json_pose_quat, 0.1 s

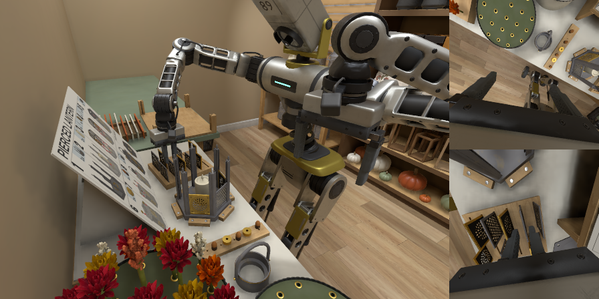R 452 -176 88, 0 0 -100, 99 12 0, 21. L 306 352 311, 0 1 -100, 22 -98 -1, 110. Base. Camera 654 588 546, -43 -76 -48, -87 49 0
{"right": {"position": [0.452, -0.176, 0.088], "rotation": [0.002, 0.663, 0.748, 0.000], "gripper": 0.021}, "left": {"position": [0.306, 0.352, 0.311], "rotation": [0.003, -0.994, -0.109, -0.001], "gripper": 0.110}, "base": [0.000, 0.000, 0.000]}

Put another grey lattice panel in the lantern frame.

{"right": {"position": [0.452, -0.176, 0.087], "gripper": 0.000}}
